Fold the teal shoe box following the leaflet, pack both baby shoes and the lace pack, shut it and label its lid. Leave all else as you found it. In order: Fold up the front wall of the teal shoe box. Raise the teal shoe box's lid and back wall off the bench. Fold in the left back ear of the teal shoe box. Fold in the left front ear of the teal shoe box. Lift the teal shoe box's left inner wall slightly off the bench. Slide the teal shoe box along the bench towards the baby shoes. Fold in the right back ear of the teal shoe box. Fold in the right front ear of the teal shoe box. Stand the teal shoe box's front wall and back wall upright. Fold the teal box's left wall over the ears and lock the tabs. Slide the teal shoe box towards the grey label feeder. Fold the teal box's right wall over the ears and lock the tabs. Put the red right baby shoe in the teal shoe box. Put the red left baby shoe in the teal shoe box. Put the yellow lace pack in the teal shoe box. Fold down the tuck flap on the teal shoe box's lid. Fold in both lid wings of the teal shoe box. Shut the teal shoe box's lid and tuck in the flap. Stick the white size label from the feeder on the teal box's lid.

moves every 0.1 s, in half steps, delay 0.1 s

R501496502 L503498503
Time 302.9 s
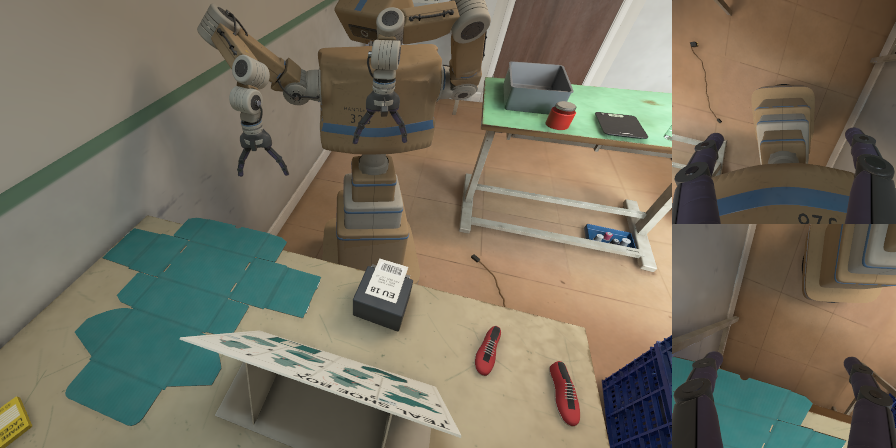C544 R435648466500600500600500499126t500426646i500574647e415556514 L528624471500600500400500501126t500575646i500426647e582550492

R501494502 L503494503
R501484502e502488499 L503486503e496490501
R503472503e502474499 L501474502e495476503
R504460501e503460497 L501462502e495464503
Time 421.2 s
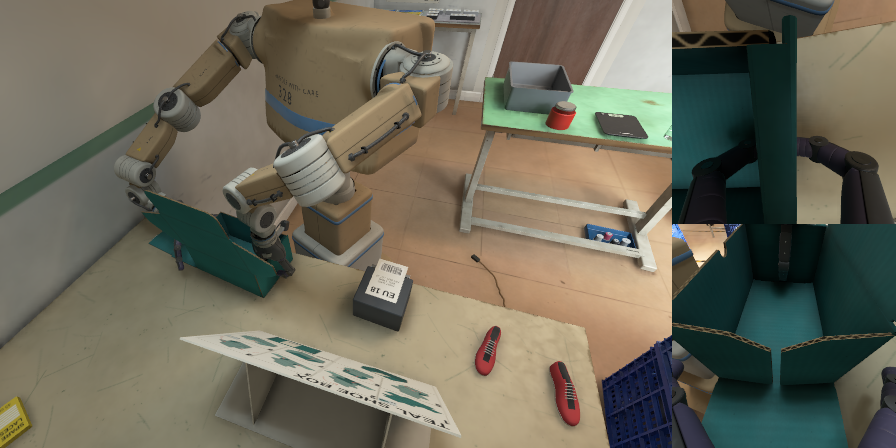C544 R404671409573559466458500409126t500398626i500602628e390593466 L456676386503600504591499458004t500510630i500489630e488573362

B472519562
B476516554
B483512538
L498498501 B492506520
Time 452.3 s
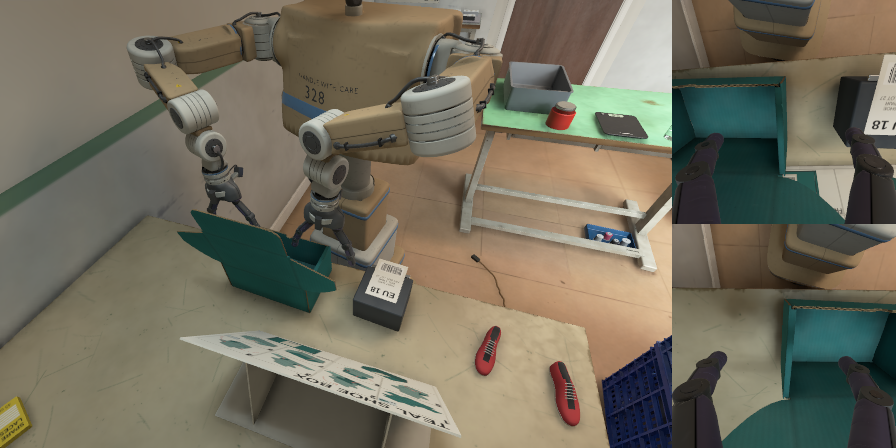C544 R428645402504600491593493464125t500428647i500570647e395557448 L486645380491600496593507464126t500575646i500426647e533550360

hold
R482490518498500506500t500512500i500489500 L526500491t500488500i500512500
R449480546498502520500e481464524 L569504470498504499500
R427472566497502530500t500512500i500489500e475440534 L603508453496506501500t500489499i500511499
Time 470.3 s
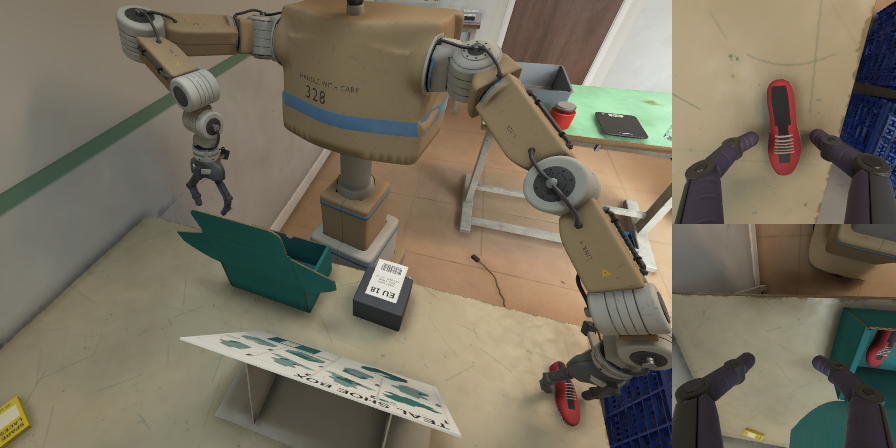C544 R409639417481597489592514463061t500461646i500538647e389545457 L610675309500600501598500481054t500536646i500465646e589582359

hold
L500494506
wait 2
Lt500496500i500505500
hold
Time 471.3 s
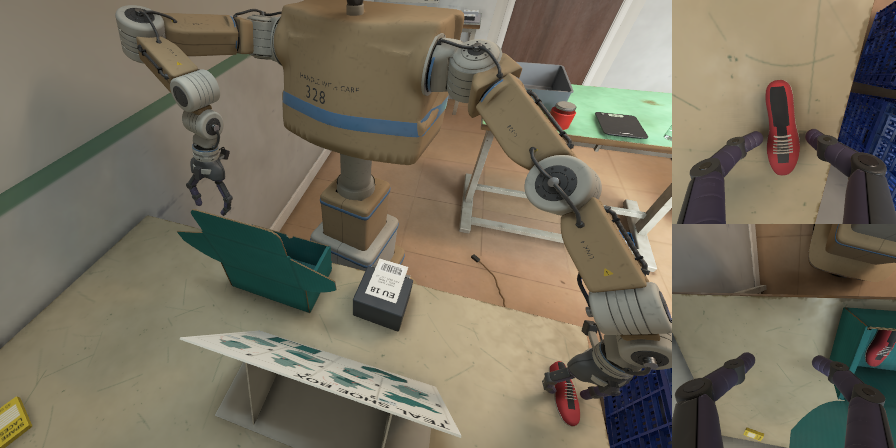C544 R409639417481597489592514463061t500461646i500538647e389545457 L610675309500600501598500481043t500531646i500470647e589582359

Lt500496500i500505500
Lt500496500i500505500
Lt500496500i500505500
Lt500496500i500505500
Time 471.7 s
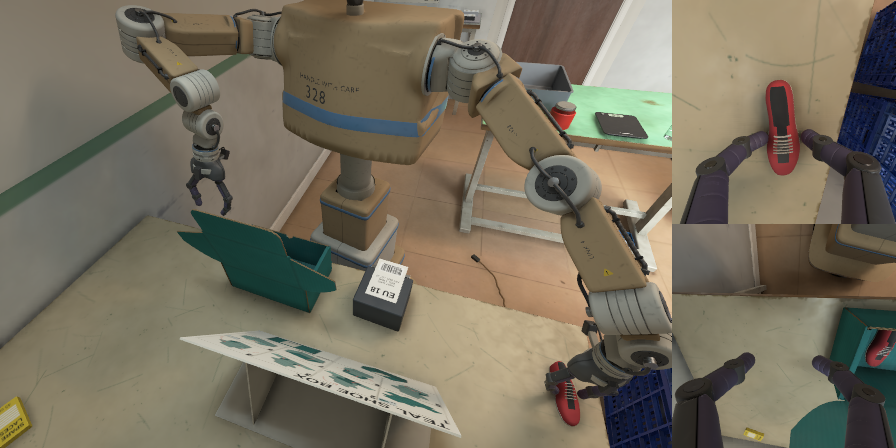C544 R409639417481597489592514463061t500461646i500538647e389545457 L610675309500600501598500481033t500526646i500476647e589582359

Lt500496500i500505500
Lt500501500i500501500
Lt500497499i500507498
Lt500492498i500513496
Lt500489497i500516494
hold
Lt500489496i500516494
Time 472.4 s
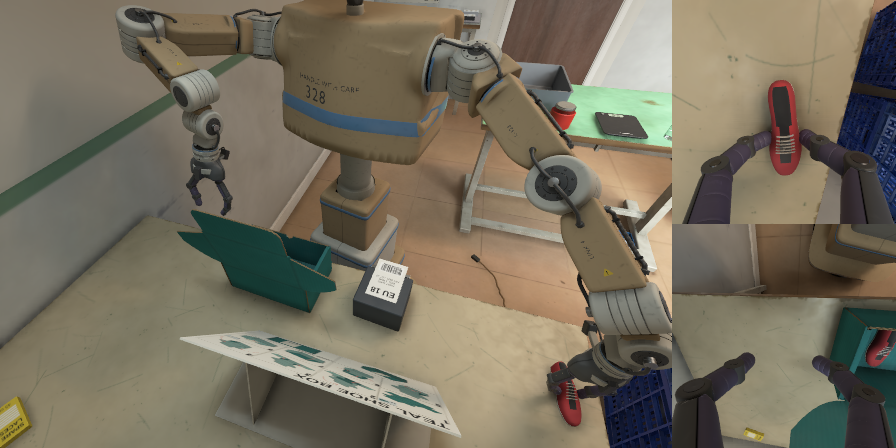C544 R409639417481597489592514463061t500461646i500538647e389545457 L610675309500600501598500481026t500523646i500480646e589582359

Li500515495
hold
L498492506t500490497
L498480506
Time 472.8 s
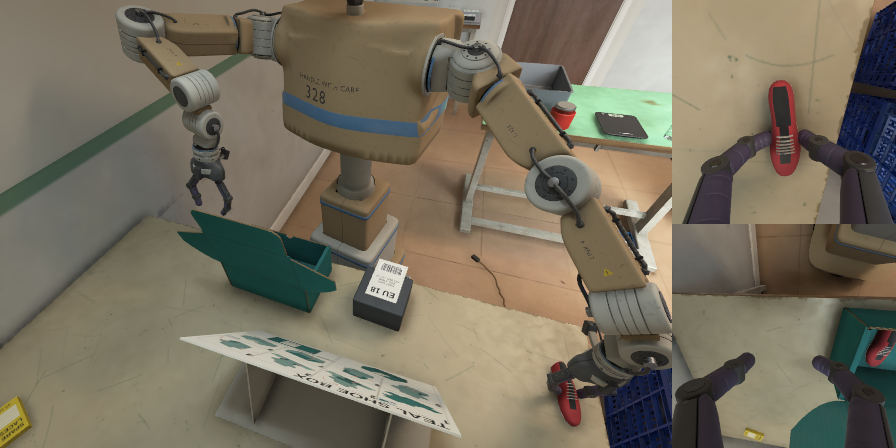C544 R409639417481597489592514463061t500461646i500538647e389545457 L610675309500600501598500481024t500522645i500481646e589582359

L500466508498500499500
L499448510491498502500
L499426510482500503500
L498408508476502503500
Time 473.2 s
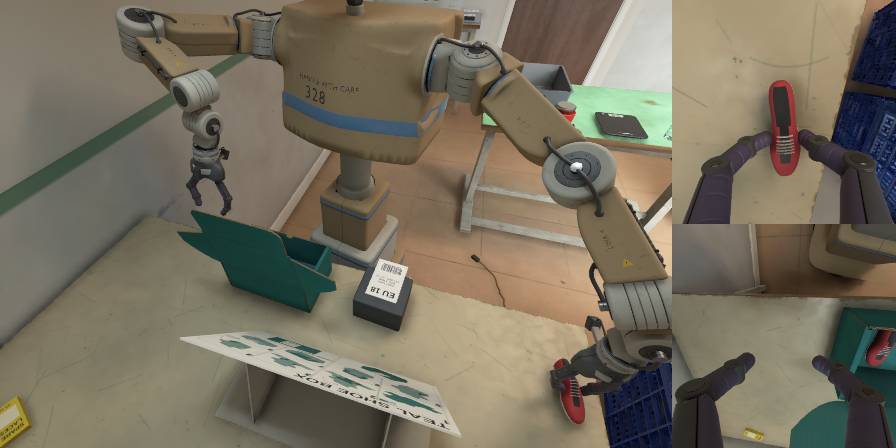C544 R409639417481597489592514463061t500461646i500538647e389545457 L610670310500600498598500482024t500522645i500481646e596575360

L469422522482502505500
L425450543493504504500
L391470558501504502500
L382480563503504503500
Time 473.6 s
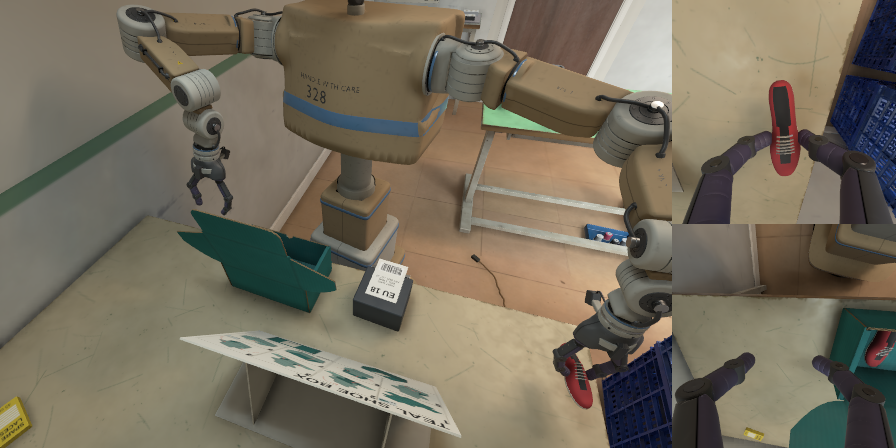C544 R410639418481597489592514463061t500461646i500538647e389545457 L604656313497599486598500480024t500522645i500481646e616564371

L376484568505506504500
L379486571508506502500
L380486569508506502500
L378486569508504502500e457498462
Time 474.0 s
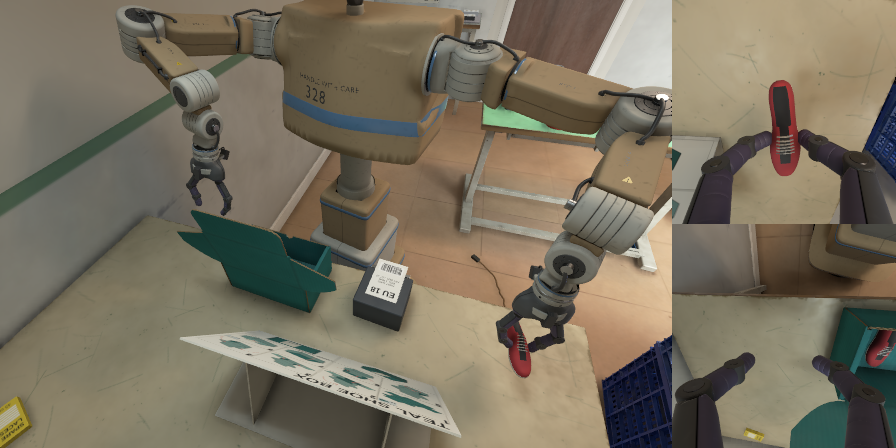C544 R409639417481597489592514463061t500461646i500538647e389545457 L581652326496599488597501477024t500522645i500481646e616563371

L376484568507504504500
L375484570506506502500
L380484569506506502500e419494449
L378484569506506502500e405480447
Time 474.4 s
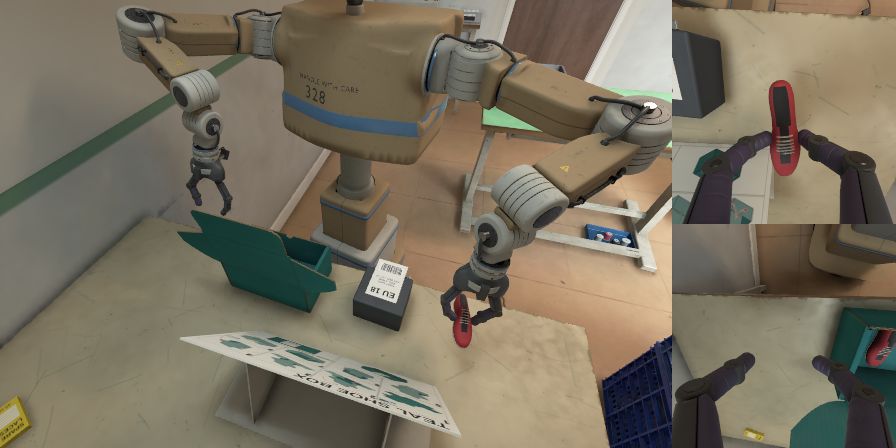C544 R409639417481597489592514463061t500461646i500538647e390545457 L556649339495599491597503474024t500522645i500481646e606563364

L380482567507504504500e396470451
Re501500498 L385482566506504502500e386466461
L380480567506504502500e374464469
L380486567506506502500
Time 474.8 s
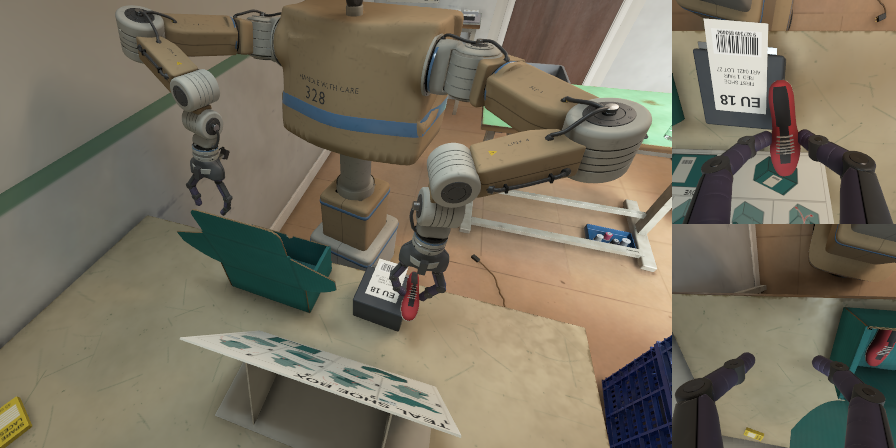C544 R409639417481597488592514463061t500461646i500538647e390545457 L532646352493600495596505471024t500522645i500481646e586557354

L381482565505504504500
L383482566505504504500
L383486564506504502500
L381492559504506501500e374498526
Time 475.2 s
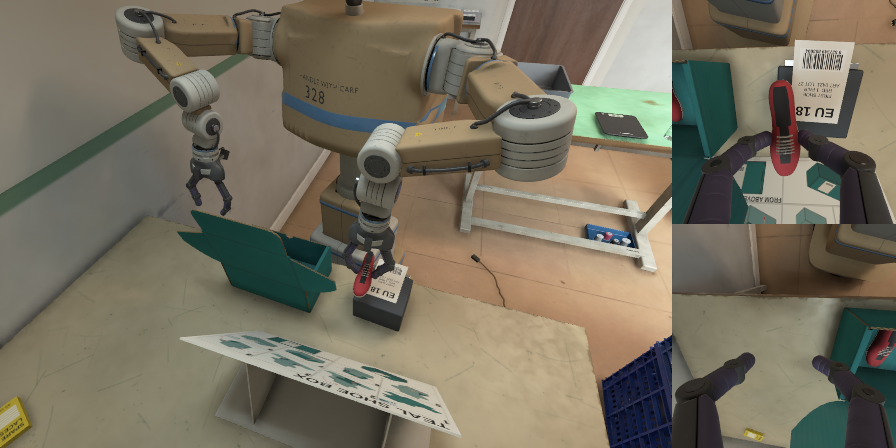C544 R409639417481597489592514463061t500461646i500538647e390545457 L508644365492600498595507468024t500522645i500481646e560555352

L379496557503506503500e376486539
L376496553505504504500e382486549
L379496552505504504500e390498557
L381496551503504503500e396506563
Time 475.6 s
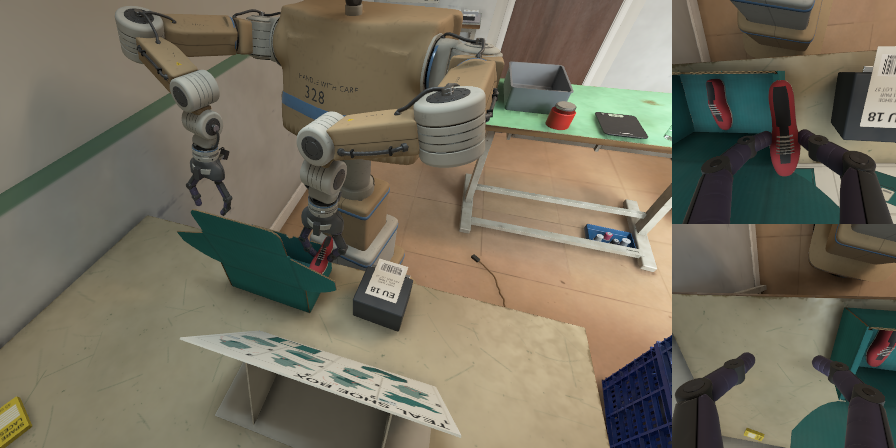C544 R409640418481597489592514463061t500461646i500538647e390545457 L482643377492600502594508466024t500522645i500481646e535553359

L415498540503504503500
L463498518
hold
hold
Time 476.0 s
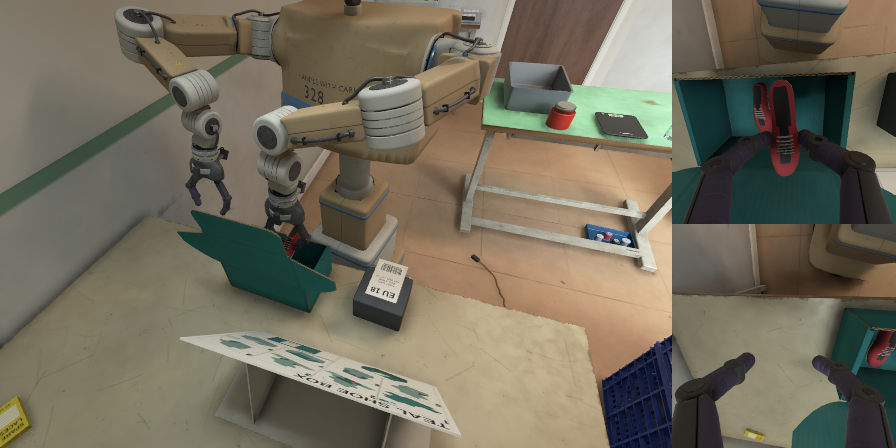C544 R409640418481597488592514463061t500461646i500538647e390545457 L464643385492600504593509464024t500522645i500481646e519554369

L504496501499500502500
hold
L502506501
L502536499
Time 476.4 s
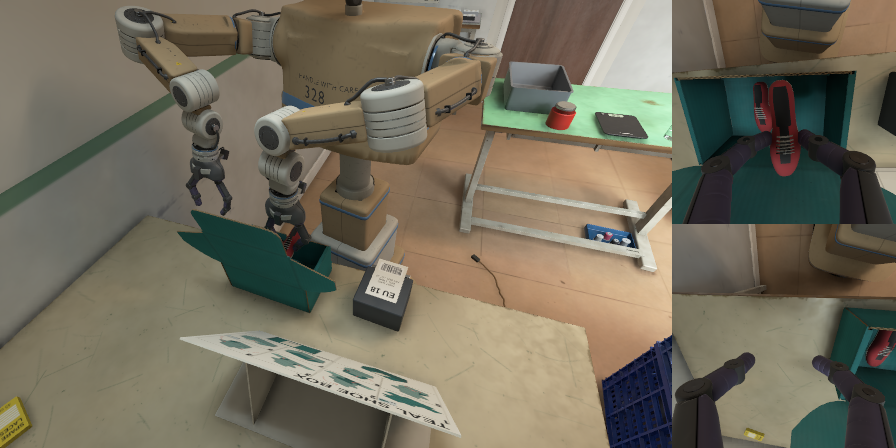C544 R409639418481597489592514463061t500461646i500538647e390545457 L465643385491599504592510463024t500522645i500481646e520554369

L504564499
L504578499
L502578499498500499500
L501584496496500493500
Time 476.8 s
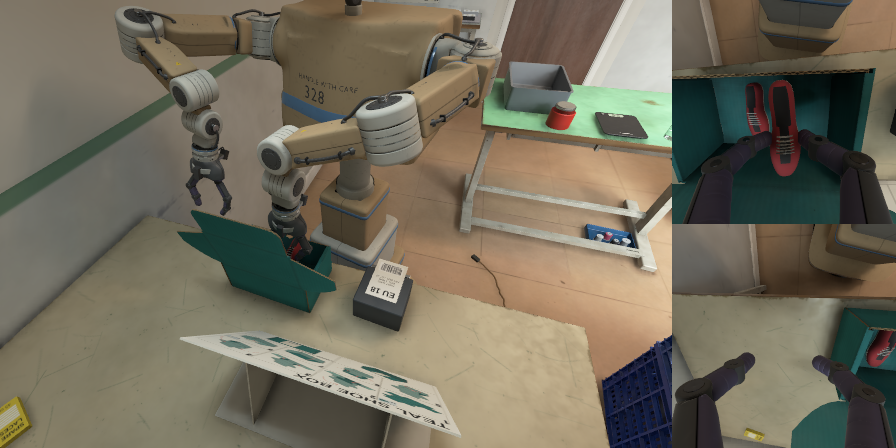C544 R409639418481597489592514463061t500461646i500538647e390545457 L465654384491599505593510463024t500522645i500481646e518561370

L499584496493500488500
L501562498
L502540501
L504522499
